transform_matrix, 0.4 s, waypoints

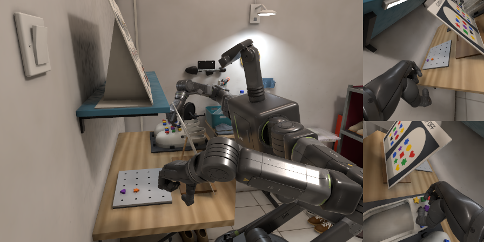R 349 -296 111, 0 8 -100, 70 71 6, 16, tips 17 24 107, 18 66 108, 7 44 69, -10 42 61, -22 40 56. L 468 328 130, 15 -23 -96, -50 82 -27, 23, tips 16 -20 106, 16 -73 107, 6 -44 74, -10 -40 66, -21 -39 59. Base. Camera 569 913 514, -19 -94 -29, -98 20 -1
right matrix: -0.716 0.698 0.002 0.349 0.696 0.713 0.081 -0.296 0.056 0.059 -0.997 0.111; gripper: 0.016; thumb: 0.017 0.024 0.107; index: 0.018 0.066 0.108; middle: 0.007 0.044 0.069; ring: -0.010 0.042 0.061; little: -0.022 0.040 0.056
left matrix: -0.851 -0.503 0.148 0.468 -0.525 0.821 -0.226 0.328 -0.008 -0.270 -0.963 0.130; gripper: 0.023; thumb: 0.016 -0.020 0.106; index: 0.016 -0.073 0.107; middle: 0.006 -0.044 0.074; ring: -0.010 -0.040 0.066; little: -0.021 -0.039 0.059
base: 0.000 0.000 0.000

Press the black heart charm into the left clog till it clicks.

right matrix: -0.740 0.672 0.010 0.353 0.671 0.737 0.081 -0.292 0.047 0.067 -0.997 0.105; gripper: 0.014; thumb: 0.017 0.026 0.107; index: 0.017 0.067 0.108; middle: 0.006 0.043 0.074; ring: -0.010 0.042 0.064; little: -0.022 0.040 0.059
left matrix: -0.851 -0.503 0.148 0.468 -0.525 0.820 -0.227 0.328 -0.007 -0.271 -0.963 0.130; thumb: 0.017 -0.020 0.106; index: 0.017 -0.074 0.107; middle: 0.006 -0.044 0.073; little: -0.021 -0.039 0.060
